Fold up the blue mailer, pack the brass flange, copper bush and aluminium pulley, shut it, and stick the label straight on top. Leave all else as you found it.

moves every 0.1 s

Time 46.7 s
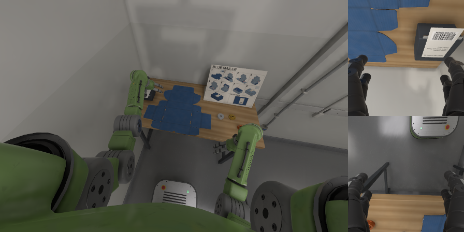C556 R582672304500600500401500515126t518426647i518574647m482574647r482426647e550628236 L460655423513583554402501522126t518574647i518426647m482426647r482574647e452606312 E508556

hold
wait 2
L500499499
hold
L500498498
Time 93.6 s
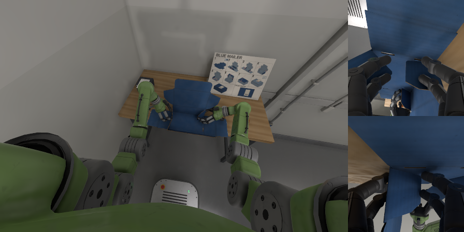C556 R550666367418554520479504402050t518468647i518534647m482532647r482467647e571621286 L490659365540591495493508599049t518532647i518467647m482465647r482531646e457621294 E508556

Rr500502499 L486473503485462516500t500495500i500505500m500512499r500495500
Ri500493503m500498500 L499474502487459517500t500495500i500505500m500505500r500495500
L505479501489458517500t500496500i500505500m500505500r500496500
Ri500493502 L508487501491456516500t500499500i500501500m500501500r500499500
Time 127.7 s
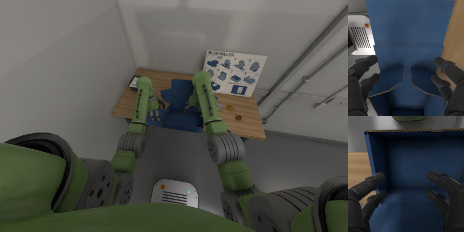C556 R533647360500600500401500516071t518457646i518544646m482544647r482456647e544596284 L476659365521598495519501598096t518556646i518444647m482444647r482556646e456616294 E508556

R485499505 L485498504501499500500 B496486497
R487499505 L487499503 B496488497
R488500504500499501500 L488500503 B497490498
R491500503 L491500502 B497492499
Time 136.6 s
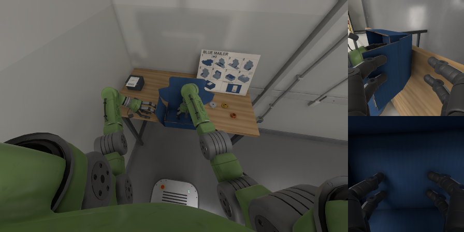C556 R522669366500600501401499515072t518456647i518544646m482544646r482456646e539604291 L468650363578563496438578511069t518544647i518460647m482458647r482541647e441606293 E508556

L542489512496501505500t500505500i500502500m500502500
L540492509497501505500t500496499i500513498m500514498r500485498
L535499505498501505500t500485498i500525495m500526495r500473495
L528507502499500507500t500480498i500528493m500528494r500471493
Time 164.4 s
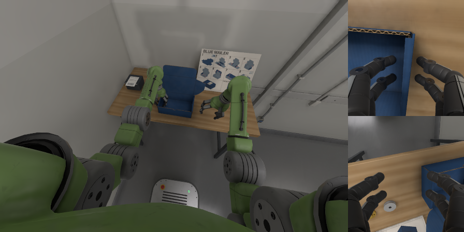C556 R554638352478596517408474528072t518456647i518544646m482544646r482455646e556599269 L477662392503600499401503516034t518525647i518475647m482475647r482525647e463596316 E508556

R541502514496512497500t500508500i500491500m500491500r500509500e513503525 L495454498t500505500i500495500m500495500r500505500
R541502513496513497500t500512500i500488500m500488500r500512500 L488456495t500502500i500498500m500498500r500502500
R540502513496513496500t500503500i500495500m500495500r500505500 L472458488
R539502513496513496500t500513497i500481496m500481496r500519496 L458461480500503500500
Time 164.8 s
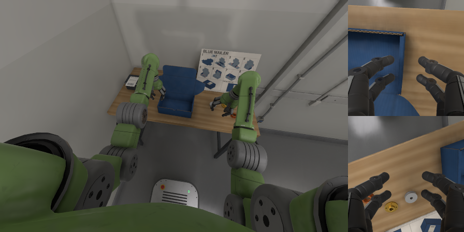C556 R572640358485598513414481548054t518464647i518535647m482535646r482465646e561598278 L471643390503600500401503516040t518528647i518472647m482472647r482528647e460589313 E508556

R540501513496512496500t500504500i500497500m500497500r500503500 L462468472504514503500
R540501513496512496500t500510499i500487498m500487498r500513498 L476475466508526507500
R540501513496513495500t500497502i500506502m500506502r500495502 L488479463510531509500
R541502513496513495500t500497501 L494480462511532509500
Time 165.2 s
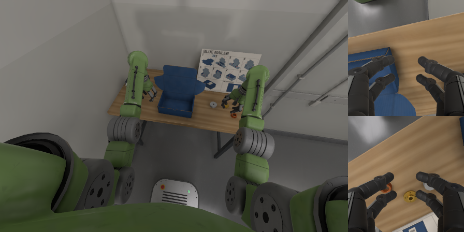C556 R590640364492599508423489563036t518472646i518525645m482525645r482475645e569593288 L460631378497599512411492545039t518528647i518473647m482472647r482527647e456593298 E508556

R541502513496513496500 L498483459511533509500
R540502514497513496500 L502486457511533509500
R539502514497512496500m500501500 L510488454510532509500
R537502513497511496500 L518491450510532509500
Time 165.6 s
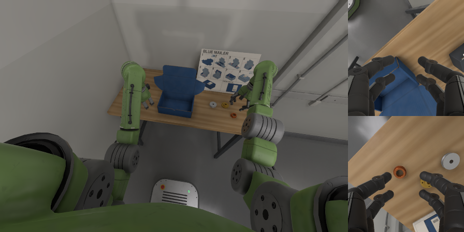C556 R607642370497600502436497576047t518468647i518532647m482532647r482469647e577586299 L460625361495595531442472577039t518528647i518473647m482472647r482527647e455604276 E508556

R524500508498507497500 L529494445511532509500
R509499502500503498500 L534496445510530508500
R500499499 L523497463506520505500
L508499485501508502500
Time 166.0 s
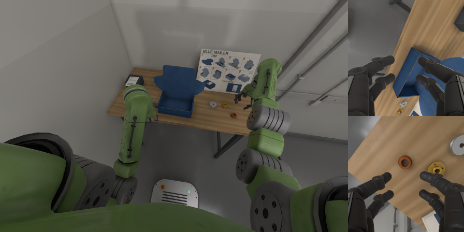C556 R613642372499600500441500581047t518468647i518532647m482532647r482469647e580583303 L472622342499589546479455587039t518527647i518473647m482472647r482527647e453613255 E508556

R498500501501500499500
Le502510509
R499500500
hold
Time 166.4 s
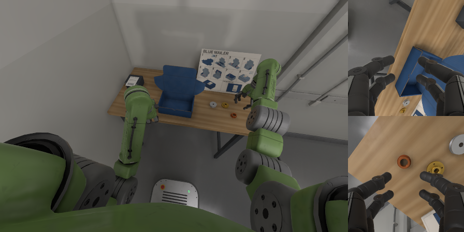C556 R613643373500600500441500581047t518468647i518532647m482532647r482469647e581583302 L472623342500589545480456587039t518527647i518473647m482472647r482527647e453613255 E508556

hold
hold
R499498497 L499500498
hold
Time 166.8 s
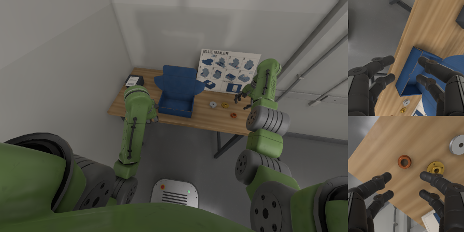C556 R613642373500600500441500581047t518468647i518532647m482532647r482469647e580584302 L472623342500589545480456587039t518527647i518473647m482472647r482527647e453613255 E508556

R499499498 L499500499
hold
hold
hold
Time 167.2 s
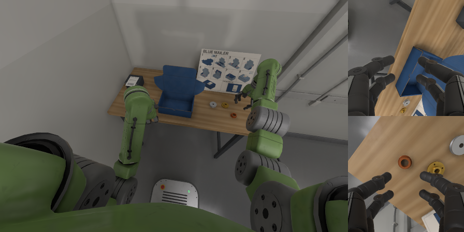C556 R613642372500600500441500581047t518468647i518532647m482532647r482469647e580584302 L472623341500589545480456588039t518527647i518473647m482472647r482527647e453613255 E508556

B507506498
B518516494
B529527491
B536534489
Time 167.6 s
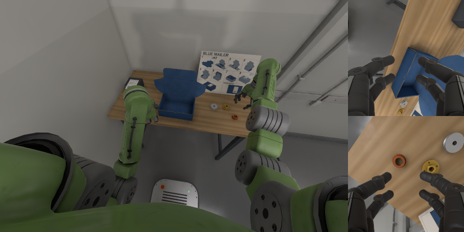C556 R612642374499600501441499581047t518468647i518532647m482532647r482469647e579584303 L471622343500589546480455587039t518527647i518473647m482472647r482527647e453614255 E508556

B540537488
B539535488
R501499498 B531529490
B520519493
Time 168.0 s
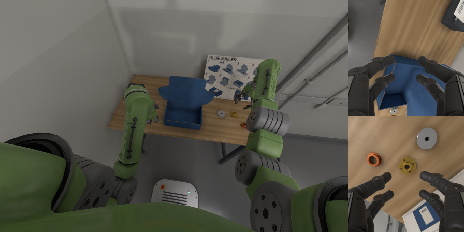C557 R614642371500600500441501581047t518468647i518532647m482532647r482469647e583583298 L473624340501590544480457588039t518527647i518473647m482472647r482527647e456613250 E508556

hold
hold
hold
hold
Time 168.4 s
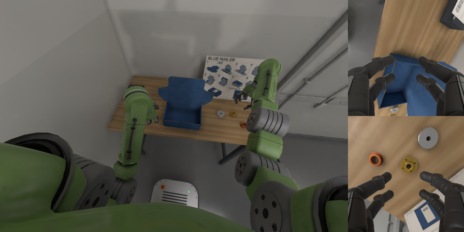C556 R613642372499600501441499581047t518468647i518532647m482532647r482469647e579584303 L472622342500589546480455587039t518527647i518473647m482472647r482527647e452613256 E508556

Le502509508
Le502507507
hold
hold
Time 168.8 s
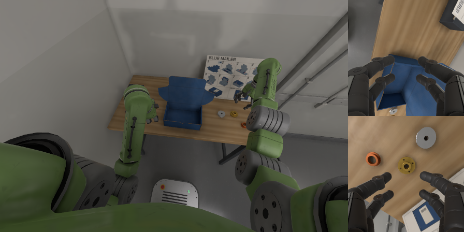C556 R613642372500600500441500581047t518468647i518532647m482532647r482469647e581583301 L472622341500589545480456588039t518527647i518473647m482472647r482527647e454614255 E508556

hold
hold
R500503499t500501500i500499500m500499500r500501500
R502522504t500503499i500496499m500497499r500503499
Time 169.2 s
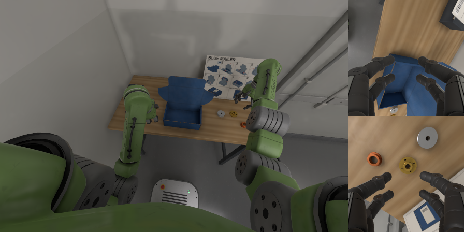C556 R613643373500600500441499581047t518469647i518531647m482532647r482469647e580583303 L472622342500589545480456587039t518527647i518473647m482472647r482527647e454614256 E508556

R503542508t500507498i500491498m500491498r500509498
R503550506t500502500i500497500m500497500r500503500
R502545503t500499501i500502501m500501501r500498501
R500535499t500497501i500504501
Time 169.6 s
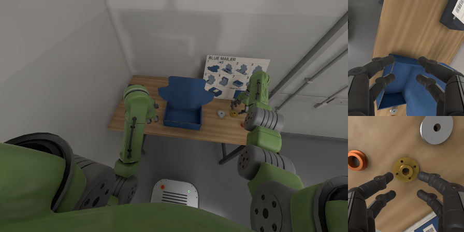C556 R614662374499600499441500581041t518471647i518528647m482528646r482472646e582589305 L472622341500589545480456588039t518527647i518473647m482472647r482527647e454614255 E508556

R499525498
R499513498
hold
hold
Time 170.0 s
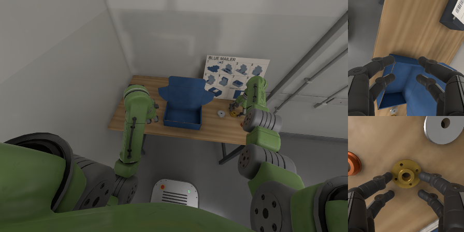C556 R615667375500600500441499581043t518470647i518529646m482529647r482470647e582591306 L472622342500589545480456587039t518527647i518473647m482472647r482527647e454614256 E508556

Rt500503500i500498500m500497500r500503500
Rt500505500i500496500m500495500r500505500
Rt500505500m500495500r500505500
Rt500505500i500496501m500495500r500505500
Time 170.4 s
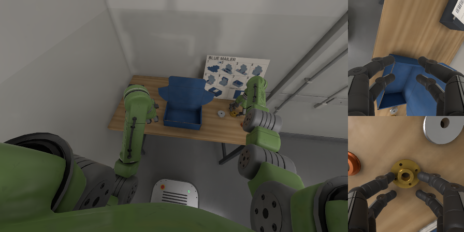C556 R614667375499600501441499581036t518474647i518527646m482525647r482475647e582591305 L472622342500589545480456588039t518527647i518473647m482472647r482527647e454614256 E508556

Rt500501500i500496501m500495500r500505500
Rm500495500r500505500
Ri500495500m500495500r500505500
Ri500494500m500495500r500505500
